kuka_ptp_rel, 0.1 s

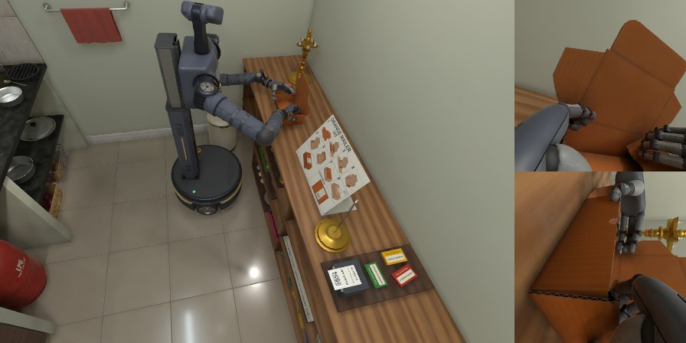R joints 76 36 -108 103 -8 -24 33, 582 -17 51, 77 9 -63, 1 99 15, 39, tips 13 30 124, 20 88 125, 4 81 126, -12 78 121, -26 78 109. L joints -4 21 1 105 89 -39 0, 518 157 73, 24 -92 -31, -95 -16 -26, 96, tips 17 8 123, 21 -115 119, 4 -116 120, -12 -115 117, -29 -113 96. Torso joints 626. Base. Camera 189 -1263 1186, 9 59 -80, 100 -6 7

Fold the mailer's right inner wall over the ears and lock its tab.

R: GRIP(37.0)
L: PTP_REL {A1 -0.43, A2 -0.91, A3 0.03, A4 0.09, A5 -0.29, A6 1.13, A7 -1.08}
